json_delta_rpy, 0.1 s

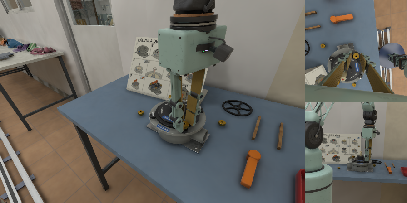R 581 -345 125, -1 0 -100, -95 32 1, 35. Base. Camera 276 -490 406, 64 55 -54, 62 -78 -6

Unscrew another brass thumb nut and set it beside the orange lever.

{"arm": {"rotation": {"roll": -0.1, "pitch": -0.2, "yaw": -7.1}}}
